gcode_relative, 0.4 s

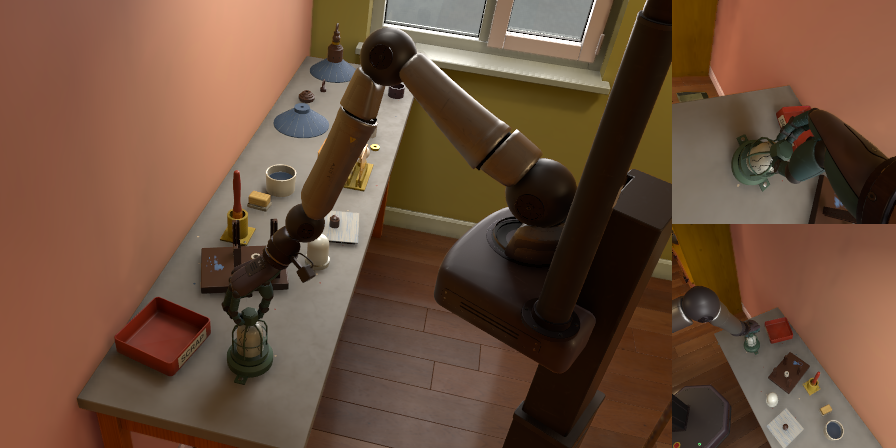R 474 281 136, 0 0 -100, 50 86 0, 25, tips 15 28 124, 24 68 125, 6 67 125, -10 40 63, -21 39 57. Base. Camera -237 965 1134, 48 -64 -61, -76 -64 7

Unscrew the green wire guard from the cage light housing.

G91 G1 X-0.5 Y0.4 Z-0.5 A0.3 B0.2 C26.3 S7.3
M100 (thumb) -0.1 -1.1 -0.2
M100 (ring) 0.1 0.0 -4.6
M100 (little) -0.5 0.8 -3.2
M100 (base) 0.1 0.0 -0.1
